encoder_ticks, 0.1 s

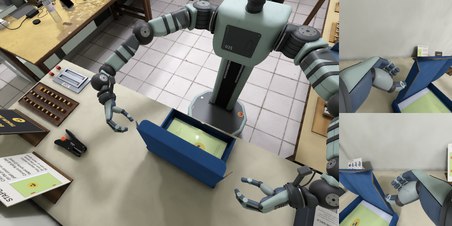R joints 100 35 36 39 -46 -47 26, 678 -220 1031, -11 90 -42, 99 12 -1, 27, tips 13 19 104, 18 59 105, 3 59 105, -11 60 103. L joints 91 43 94 48 35 -46 -42, 673 220 1035, -10 -90 -42, -99 12 0, 28, tips 12 -19 105, 17 -60 105, 3 -60 105, -11 -60 102. Torso joints 689. Base. Camera 812 91 1606, -38 -30 -87, -52 85 -6
3186,2445,2454,2490,1527,1512,2341,27,13,19,104,18,59,105,3,59,105,-11,60,103,3080,2540,3118,2599,2451,1521,1572,28,12,-19,105,17,-60,105,3,-60,105,-11,-60,102,689,0,0,2048

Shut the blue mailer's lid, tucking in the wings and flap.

3186,2447,2454,2490,1526,1513,2341,28,13,19,104,18,59,105,3,59,105,-11,60,103,3085,2534,3110,2587,2451,1511,1569,28,12,-19,105,17,-60,105,3,-60,105,-11,-60,102,689,0,0,2048
